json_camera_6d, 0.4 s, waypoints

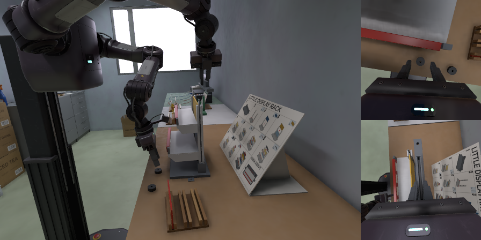R 97 -155 799, 5 72 69, 100 -8 1, 12. L -94 156 787, 30 91 29, 12 26 -96, 50. Base. Camera 416, -5 -96 -26
{"right": {"position": [0.097, -0.155, 0.799], "rotation": [-0.058, -0.685, 0.726, 0.997, -0.076, 0.008], "gripper": 0.012}, "left": {"position": [-0.094, 0.156, 0.787], "rotation": [0.947, -0.321, 0.027, 0.117, 0.263, -0.958], "gripper": 0.050}, "base": [0.000, 0.000, 0.000]}

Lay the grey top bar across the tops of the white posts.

{"right": {"position": [0.074, -0.139, 0.806], "rotation": [-0.058, -0.689, 0.722, 0.997, -0.075, 0.009], "gripper": 0.000}, "left": {"position": [-0.094, 0.157, 0.787], "rotation": [0.947, -0.321, 0.027, 0.116, 0.261, -0.958], "gripper": 0.050}, "base": [0.000, 0.000, 0.000]}
